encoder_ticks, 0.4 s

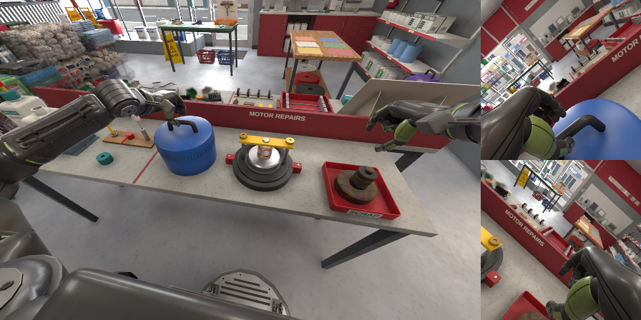R joints 114 76 -94 126 70 -60 45, 474 -261 263, 30 7 -95, 93 21 30, 29, tips 15 16 124, 15 77 125, 7 43 74, -10 40 66, -22 39 60. L joints 69 71 -57 113 53 -58 42, 549 322 201, 34 -2 -94, -94 6 -34, 34, tips 15 -22 124, 21 -71 125, 4 -71 125, -12 -71 122, -28 -74 109. Torso joints 354. Base. Camera 99 15 522, 66 13 -74, 19 -98 0
3344,2910,980,3480,2843,1364,2565,29,15,16,124,15,77,125,7,43,74,-10,40,66,-22,39,60,2828,2860,1397,3337,2652,1387,2528,34,15,-22,124,21,-71,125,4,-71,125,-12,-71,122,-28,-74,109,354,0,0,2048

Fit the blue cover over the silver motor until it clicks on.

3344,2910,980,3479,2843,1364,2564,29,15,16,124,15,78,125,7,43,74,-10,40,66,-21,39,60,2781,2855,1383,3331,2597,1426,2559,34,15,-22,124,21,-71,125,4,-72,125,-12,-71,122,-28,-74,109,354,0,0,2048
